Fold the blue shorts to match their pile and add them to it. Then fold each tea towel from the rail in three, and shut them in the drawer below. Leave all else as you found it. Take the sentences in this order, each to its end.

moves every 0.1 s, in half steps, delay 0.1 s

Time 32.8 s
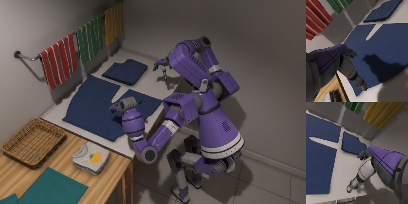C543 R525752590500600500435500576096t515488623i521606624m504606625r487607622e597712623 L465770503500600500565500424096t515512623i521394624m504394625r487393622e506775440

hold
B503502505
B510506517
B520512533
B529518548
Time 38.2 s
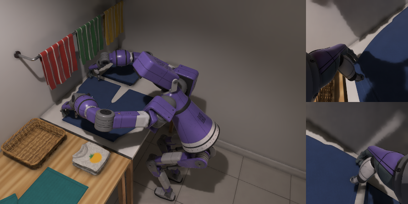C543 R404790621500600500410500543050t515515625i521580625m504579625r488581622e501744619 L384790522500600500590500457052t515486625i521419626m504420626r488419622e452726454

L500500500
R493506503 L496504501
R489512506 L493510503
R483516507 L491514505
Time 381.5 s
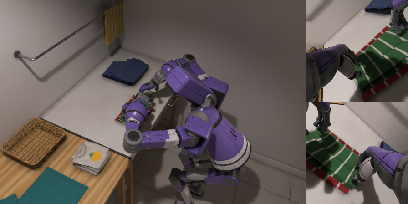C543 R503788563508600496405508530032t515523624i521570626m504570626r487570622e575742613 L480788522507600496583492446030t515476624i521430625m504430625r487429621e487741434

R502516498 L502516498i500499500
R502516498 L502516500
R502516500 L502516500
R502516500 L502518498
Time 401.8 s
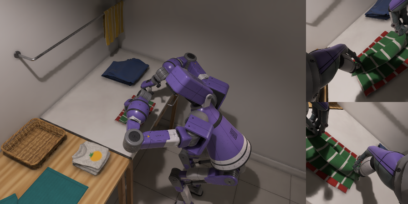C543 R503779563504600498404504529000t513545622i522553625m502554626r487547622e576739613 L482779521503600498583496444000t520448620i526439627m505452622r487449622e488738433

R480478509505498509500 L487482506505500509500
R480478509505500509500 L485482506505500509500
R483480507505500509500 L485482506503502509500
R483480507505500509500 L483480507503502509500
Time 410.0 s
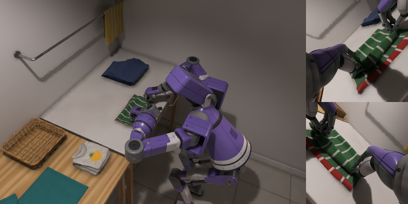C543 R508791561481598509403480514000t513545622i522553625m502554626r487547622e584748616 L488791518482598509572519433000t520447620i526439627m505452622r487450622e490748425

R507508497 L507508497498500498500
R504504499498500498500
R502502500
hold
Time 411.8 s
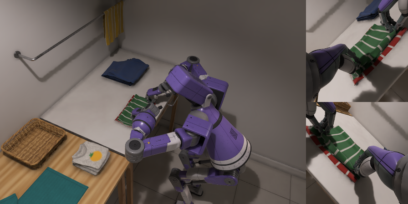C543 R513793559495600503401494514003t515539623i521557625m504557625r487556622e584747616 L492793516495600503574505433000t517458622i522441626m504444624r487443622e490746425

R504500499497500495500t501493501i500504500m500503500r500504500 L504500499499500496500t497512502i498500499m500493501r500497500
R504500499497500495500t500494500i500506500m500506500r500506500 L505500497499500496500t499507501i500495500m500495500r500495500
R505500497499500496500t499499499i500502500m500502500r500503500 L505500497497500495500t500501500m500499500
R505500497499500496500t499496500i500505501m500505501r500505500 L505500497t501502500i501494501m500497500r500495500
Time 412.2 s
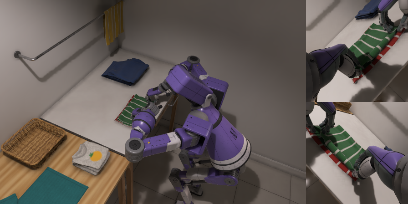C543 R514793558498600501401498514017t515531624i521563625m504563625r487563622e584747616 L493793515498600501574502432018t514470625i521438625m504437625r487437622e490745425

R504500499499500496500t500498500i500502500m500502500r500503500e500488500 L505500497499500496500i500497501m500498500r500497500
R504500499499500496500t500495500i500505500m500505500r500505500e502492502 L505500497499500496500t500504500i500495500m500495500r500495500
R506500499497500495500t500498500i500502500m500502500r500502500e500496498 L504500499499500496500t500502500i500498500m500498500r500498500
R507500497497500495500t500497500i500503500m500503500r500503500 L506500499497500495500t500503500i500497500m500497500r500497500
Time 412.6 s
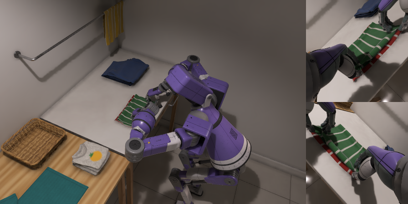C543 R515793558501600500401501514024t515527624i521567625m504567625r487567622e584745616 L494793514501600500574500432025t515473624i521433625m504433625r487433622e490745425

R507498497497500495500t500498500i500502500m500502500r500502500 L507498497497500495500
R507498497499500494500t500498500 L509498495497500493500t500502500i500498500
R509498497499500494500t500498500m500502500r500502500 L507498495499500494500t500502500m500499500r500499500
R507500495497500495500i500501500r500501500 L507500497499500496500
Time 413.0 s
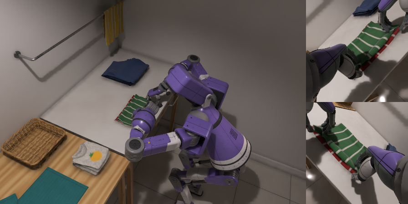C543 R516792557505600498401505514029t515525624i521569625m504569625r487569622e584745616 L496792514505600498574495433029t515475624i521431626m504431625r487431622e490745425

R509500495497500495500i500501500r500501500 L507500497497500495500i500499500m500499500r500499500
R509500497497500493500t500499500 L509500497497500493500
R507496497t500498500i500502500m500502500r500502500 L507496497497500493500t500502500i500498500m500498500r500498500
R504488499499500496500 L505488497
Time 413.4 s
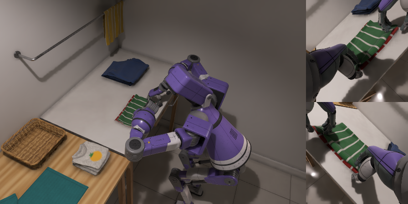C543 R518792556509600496401509514032t515523624i521570625m504571625r487571622e584744616 L498792513509599496573490433032t515476624i521429626m504430625r487429622e490744425

R502480500t500497500i500503500m500502500r500502500 L500480498t500502500m500498500r500498500e502480498
R501476504 L498476498500500498500t500502500i500498500m500498500r500498500
R501476504t500497500i500502500m500502500r500502500 L498474498
R501476504498500498500r500502500 L499476496498500498500t500503500i500498500m500498500r500498500
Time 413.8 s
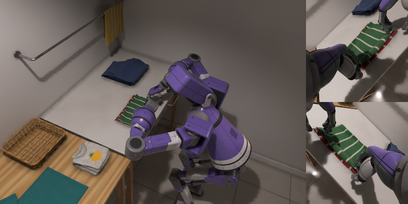C543 R519787557510599496402510514037t514521624i521573625m504573625r487573622e585742616 L498787512510599496573489433037t514479624i521427626m504427626r487427622e491741424

R500476502i500501500 L498478498
R500484500 L498486498
L500494500
hold
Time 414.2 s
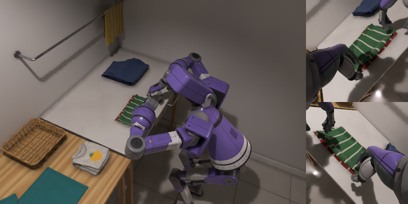C543 R519784557511599495402511514040t514519624i521574625m504574625r487575622e585740616 L498784512511599495573489433040t514481624i521426626m504426626r487425622e491739424

hold
R497496506498502502500 L498496502502498498500
R492490511495504503500i500501500m500501500r500501500 L493490505506494499500i500499500m500499500r500499500
R487484516495506503500 L489484508508492499500
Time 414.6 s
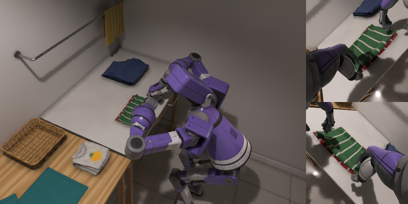C543 R519783558510599494402511515040t514519624i521574625m504574625r487575622e586740616 L497783512512599496574489433040t514481624i521426626m504426626r487425622e491739424

R483480520493508505500t501499500m500501500 L486480510510490500500t501501500i500499500
R478474527489512508500m500501500 L482474511514486498500
R475470532486514510500t500498500i500501500m500501500r500501500 L479468515519482497500t500501500i500499500m500499500r500499500
R472466534486514512500 L479466517521480497500t500501500
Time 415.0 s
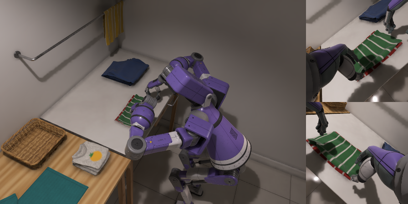C543 R514779562505599487403507521042t515519624i521575625m504575625r487576622e589740617 L494778515512599506579494440042t515482624i521425626m504425626r487425622e491739423

R470466536486514512500t500498500i500501500m500501500r500502500 L477466519521480497500t500502500i500498500m500498500r500498500
R468466535486514512500i500501500m500501500 L477466519521480497500t500501500
R468466537486516512500i500501500m500502500 L477466519521480497500t500501500
R470466536486516512500t500499500i500501500 L477468519520480499500t500501500
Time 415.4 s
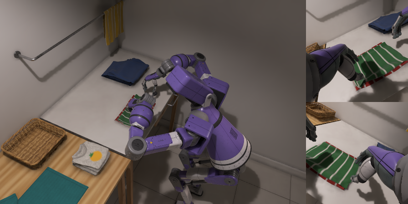C543 R507771569494597476405502531045t515517624i521576625m504576626r487577622e593741617 L489771520513596523588500452045t515483624i521423626m504423626r487423622e491738422

R470468536484516512500t500499500i500502500r500501500 L477470521520480499500t500502500i500499500m500499500r501499500
R470470536484516512500t500499500 L477470521523480497500e500494502
R470472536486516512500t500498500m500501500r500502500e508496501 L477472521523480497500i500498500m500499500r500498500
R470474536486516512500 L477472519521480497500
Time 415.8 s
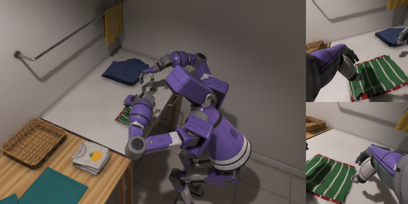C543 R500764578482592466410498543048t515516624i521578625m504578626r487579622e595741618 L483763525509590542594506468048t515485624i521422626m504422626r488422622e491738423

R468474535484516512500i500501500m500502500 L479474519521480497500t500501500m500498500
R468476535484516512500 L477476521521480497500r500499500
R470478534486514512500t500499500i500502500r500501500 L477480521521480497500t500502500i500499500r500499500
R470478536486516514500 L477480519523478497500r500499500
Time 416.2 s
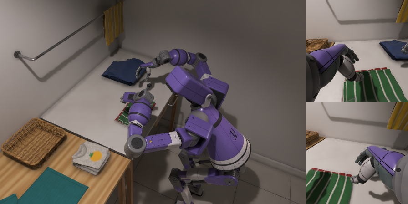C543 R493759584471587459415496552050t515515624i521579625m504580626r487580622e596741618 L479758529504584554598507481050t515485624i521421626m504420626r487420622e490738425

R470480536486516514500t500498500m500501500r500502500 L479480519523478497500t500502500i500498500m501499500r500498500
R470480536486516512500 L479480521521480497500
R468480535486516512500i500501500m500502500 L477480521521480497500m500499500
R468480535484516512500m500501500 L477482521521480497500e493502517
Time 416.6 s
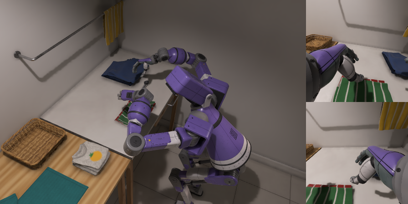C543 R486754591459579454422495562053t515513624i521580625m504581626r487581622e595742618 L474754534497574567600507497053t515487624i521419626m504419626r487418622e489739428

R470482536484516512500t500499500i500502500m500501500r500501500 L479482521520480499500t500501500i500499500m500498500r500499500e494496523
R470482536486516512500 L479482521520478499500
R470482534486516512500t500498500m500501500r500502500 L479484521523478497500t500502500i500498500r500498500
R468482534484516512500m500501500 L479484521523480497500r500499500
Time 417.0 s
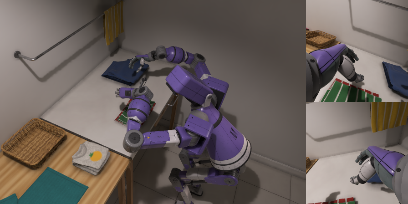C543 R479749600446569451431497572055t515512624i521582625m504582626r487583622e592743617 L468749539486562577599504516055t515488624i521418626m504418626r487417622e487740435

R468484534484516514500t500498500i500501500m500502500 L479484521523480497500m500499500r500499500
R470486536486516514500 L479484521521480497500r500499500
R470486534486516512500i500502500r500501500e484498498 L480486523521480497500t500502500i500499500m500498500r500498500
R468484534486516512500m500501500e480496497 L478486523521478497500
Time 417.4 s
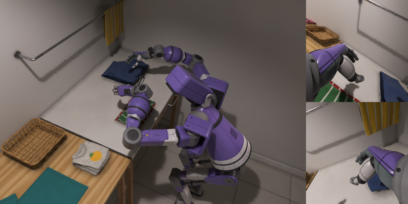C543 R472746606436559451438499579058t515510624i521583625m504584625r487584622e590744617 L464745544476551583596499528057t515489624i521417626m504417626r487416622e486741440

R468484534486516512500t500498500m500501500r500502500e481500495 L478486523523478497500i500498500e494502538
R468486534484516512500m500501500 L480486523520480499500
R468488534484516512500i500501500m500502500 L480488523520480499500t500501500m500499500r500499500
R468492535484518512500 L478492523521478497500e497522546
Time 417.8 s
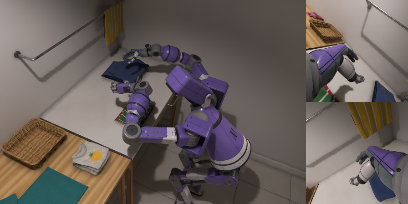C543 R465742613426547452448504585061t515509624i521584625m504585625r487585622e586744616 L459742549464539585590492542061t515491624i521415626m504415626r487415622e485742447

R468492534486516512500t500499500i500502500r500501500 L478490523523478497500t500502500i500499500m500498500r500498500e498534550
R471492532486516512500 L480492523521480497500e500538551
R473492528486514510500m500501500r500502500 L480494521519482497500i500499500e503536547
R476494525488512510500 L483494518516484499500e505530543
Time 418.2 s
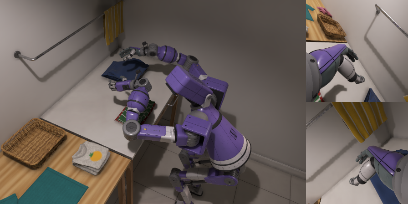C543 R458740621417536457457509590063t514508624i521586625m504586625r487586622e581745615 L454740553453527584583482553063t515492624i521414626m504414626r487413622e485748458

R481496519491510509500 L488496514514486500500e505524533
R485498516493508505500 L490498511510490500500e504518525
R488498510495506503500 L493498509506494499500e505516521
hold
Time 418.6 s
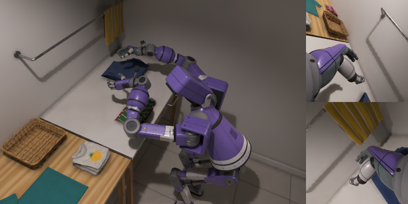C543 R454739625413529460463513592064t514508624i521586625m504587625r487587622e576746613 L451739556445520581578476558064t515493624i521414626m504413626r487413622e486754466

R498500502500502502500 L500500500502498500500
R500500500
hold
B501500499
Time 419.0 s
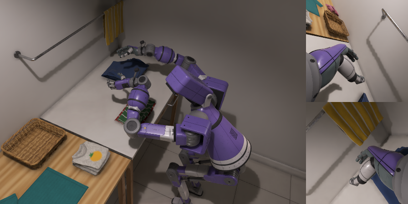C543 R454739625412528461463513592064t514508624i521586625m504587625r487587622e576746613 L451739556445519581577476558064t515493624i521414626m504413626r487413622e486754467

B507501493
B519502483
B533502470
B545502458
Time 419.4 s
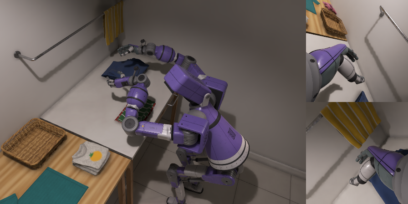C543 R455738631411528464466513593064t514508624i521586625m504587625r487587622e576746615 L449738563447519583579476556064t515493624i521414626m504413626r487413622e483754470

B554503450
L500500502 B561503443
B563503441
B562502442
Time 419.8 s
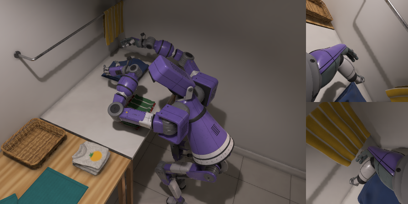C543 R457739667406528480483513598064t514508624i521586625m504587625r487587622e574746630 L439739601463519591588476541064t515493624i521414626m504413626r487413622e456754506

B559502445
B552502451
B542502459
B531502471
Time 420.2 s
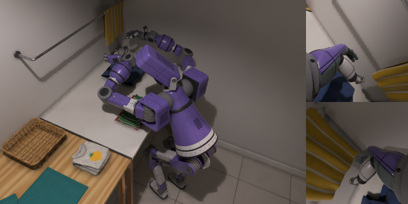C543 R464739697404528494498513599064t514508624i521586625m504587625r487587622e575746643 L437739634477519595593476528064t515493624i521414626m504413626r487413622e440754537

B518501483
hold
hold
hold
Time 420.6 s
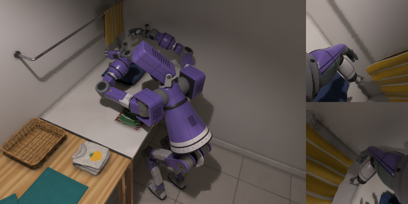C543 R467739703404528497501513599064t514508624i521586625m504587625r487587622e576746645 L438739641479519596594476525064t515493624i521414626m504413626r487413622e437754544

hold
hold
hold
hold
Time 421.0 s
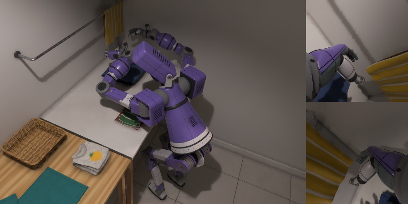C543 R467739702404528497501513599064t514508624i521586625m504587625r487587622e576746645 L438739640479519596594476525064t515493624i521414626m504413626r487413622e437754543

R497500504 L499500506
R495500509 L496502514500500502500e508512511
R492500513500498502500 L494502523e515522519
R487500516501498504500 L493502529502498502500e521528523
R484502522501500504500 L491502533501498504500e524524528
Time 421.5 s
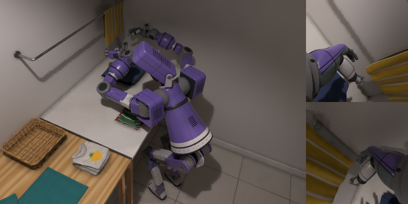C543 R465738704404527496500513599064t514508624i521586625m504587625r487587622e573746645 L437739643479519596594477525064t515493624i521414626m504413626r487413622e440758547

R480504523501500504500 L488504537501498504500e526524528
R480502523501498504500 L486504538501498504500e526520526
R479500521501498504500 L486504538501498504500
R479502519 L486504536501498504500
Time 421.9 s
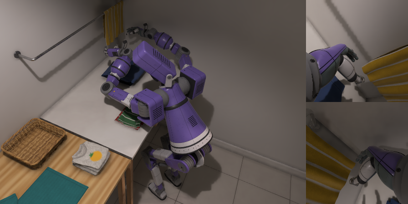C543 R462739708403525495498512599064t514508624i521586625m504587625r487587622e568746645 L435739650478518596594479526064t515493624i521414626m504413626r487413622e444761551

R475502516500500502500 L488502537
R473500516 L488502539
R473500516 L488504539
R474502514 L487504534
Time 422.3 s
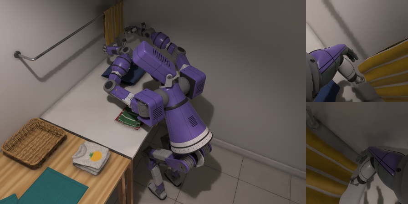C543 R457739712403523495497512599064t514508624i521586625m504587625r487587622e560746644 L432740659476517596594480527064t515493624i521414626m504413626r487413622e448760556

R474502510 L489502529
R479500507 L493500521
R487500506 L494500513
L497500508
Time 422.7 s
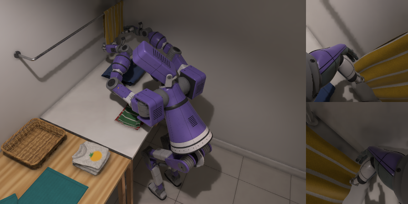C543 R452739714403523495497512599064t514508624i521586625m504587625r487587622e552745642 L430741665476517596594480527064t515493624i521414626m504413626r487413622e452759560

R498500502
hold
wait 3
Rt501502500i499499500m500499500r500497500 Lt501499500r500503500
Rt501508500i499496500m500498500 Lt501492500i500503500m500502500
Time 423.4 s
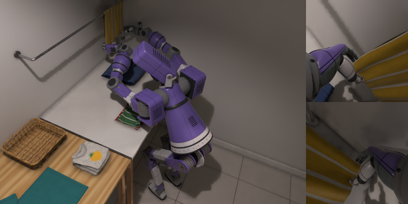C543 R451739715403523495498512599064t515508624i521586625m504587625r487587622e550745641 L429740666476517596594480527064t515493624i521414626m504413626r487413622e452758560

Rt500502500i500499500m500499500 Lt500498500i500501500r500502500
Rt500508500i500495500m500497500 Lt500494500i500503500m500503500
Rt499500500i500498500r500498500 Lt500487498i499508499m500506499r500503500
Rt500503500i500498500m500499500r500497500 Lt500499500i500503500m500504500
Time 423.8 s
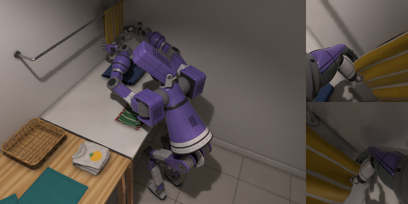C543 R451739715403523495498512599053t515515624i521582625m504584625r487584622e550745641 L429741666476517596594480527051t515484624i521419625m504417625r487416622e452758560

Rt500498500i500499500m500497500 Lt500493500i500505500m500504500
Lt500506501i500498500m500499500
Rt500501500i500496500m500495500r500496500 Lt500501500i500501500m500501500r500503500
Rt501507500m500499500 L500502500t500503500m500502500
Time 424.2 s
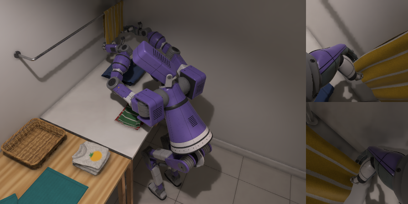C543 R451739715403523495498512599052t515514624i521581625m504581626r487582622e550745641 L429741666476517596594480527048t515483625i521421625m504420625r487418622e452758560

Rt500502500i500498500m500498500r500498500
Rt500506499i500496499m500497499 Li500501500
Rt500501500i500497500m500497500r500497500 Lt500498500i500503500m500502500r500503500
Rt500502500i500499500m500499500 Lt500496500i500502500m500501500
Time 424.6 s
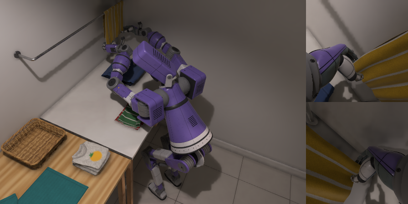C543 R451739715403523495498512599043t515519624i521576625m504578625r487579622e550745641 L429741666476517596594480527047t515484624i521422625m504422625r487421622e452759560

R498502500t500508499i500496500m500498500 Lt501488498i500507499m500503499r500503500
Rt500501500i500499500m500499500 Lt500498500i500502500m500501500
Rt500497500m500498500 Lt500492499i500506500m500504500
Rt500498501i500499500m500498500r500497500 Lt499502501i500501501m500502501r500503500
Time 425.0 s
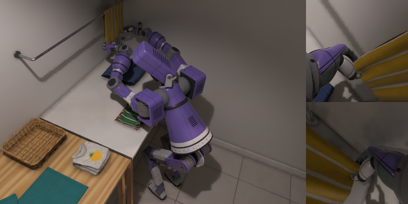C543 R451740715403523495498512599037t515523624i521574625m504576625r487576622e550745641 L429741666476517596594480527037t516477624i521427625m504424625r487424622e452759560

Rt500501500i500499500m500499500 Lt499500500i500501500m499500500
Rt501510498i500495499m500498499 Lt500503501m500501500
Rt500502500i500499500m500499500 Lt500502500m500502500
Rt500507499i500496500m500497500r500496500 Lt500499500i500503500m500503500r500503500
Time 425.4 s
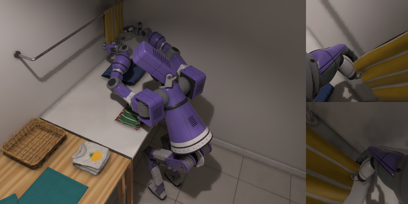C543 R451740715403523495498512599031t516526623i521571625m504574625r487573622e550745641 L429741666476517596594480527035t515478624i521428625m504427625r487427622e452759560

Rt499497501i500500501m500499501r500497500 Lt500497500i500502500m500501500
Rt499500500i500499500 Lt501489498i500506499m500502499
Rt501511498i500493499m500496499r500499500 Lt500498500i500502500m500501500r500501500
Rt500500501i500498500m500497500r500497500 Lt501492498i500506499m500504499r500504500
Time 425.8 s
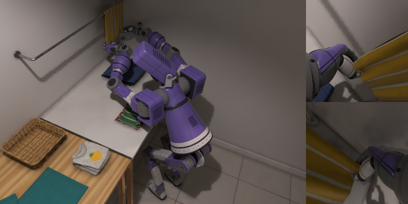C543 R451739715403523495498512599027t515528623i521568625m504572625r487570622e550745641 L429741666476517596594480527025t516471623i521433625m504429625r487430622e452759560

Rt500499501i500498500m500495500r500497500 Lt499502501i500500501m500501500r500502500
Rt499500500i500499500m500499500 Lt500501500i500501500r500504500
Rt501512497i500493499m500497499 Lt500493499i500505499m500502500r500504500
Rt500502500i500497500m500496500r500497500 Lt501482495i500510497m500505499r500504500
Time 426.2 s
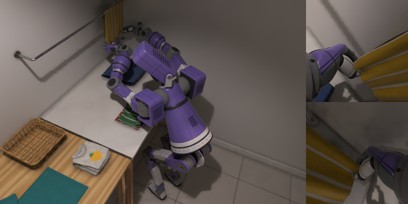C543 R451739715403523495498512599018t515532623i521564625m504568625r487567622e550745641 L429741666476517596594480527021t515470623i521436625m504431625r487435622e452759560

Rt500503500i500499500m500498500 Lt500502501i500500501m500501501r500502500
Rt499495502i500501501 Lt499506503i500497502m500503501
Rt500499500m500499500r500496500 Lt500501501i500499500m500501500r500503500
Rt501508497i500494498m500497499r500495500 Lt501484495i499510497m500505498r500504500
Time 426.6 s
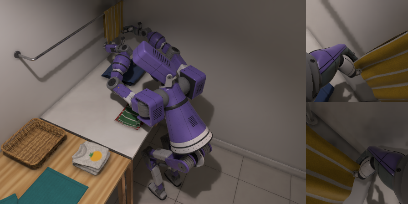C543 R451739715403523495498512599017t515533624i521563625m504565625r487564622e550745641 L429741666476517596594480527017t515468624i521437626m504434625r487437622e452759560

Rt500501500i500497500m500496500r500497500 Lt500499500i500502500m500504500r500502500
Rt500501500i500499500m499500500r500497500 Lt500499500i500500501m500501500r500502500
Rt501510497i500494498m500498499 Lt501493498i500504499m500502500r500502500
R500500498t503524490i499486494m500494497r500497500 Lt502484494i500509497m500504498r500503500
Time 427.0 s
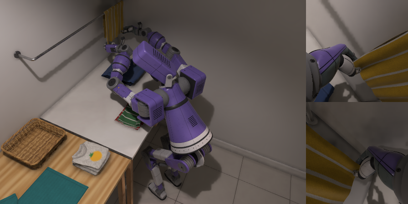C543 R451739715403523495498512599008t516538623i521558624m504562624r487559622e550745641 L429741666476517596594480527004t516459622i521442624m504438624r487441622e452759560

Rt504528486i499483493m501491497 Lt499505502i500499501m500501501
Lt499509503i500497501m500502501r500501500
Rt504522489i500484494m500496499r500498500 Lt499507502m500500501
Rm500496499 Lt501490497i500506498m500502499r500503500
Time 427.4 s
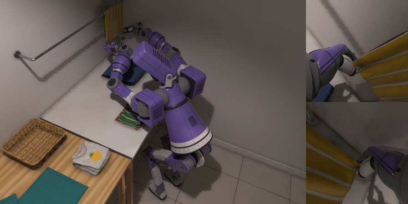C543 R451739714403523495498512599000t515546620i520556624m505556622r487557622e550745641 L429741666476517596594480527007t515463624i521441625m504440625r487443622e452759560

Rt503519491r500498500 Lt503478492i499513496m500504498
Rt503520490i498483493m500495499r500497500 Lt503474488i499515494m500506497
Rt503522488i498481492m500494498 Lt504473485i499517492m500507497
Rt504523488 Lt505473485i499519491r500501500
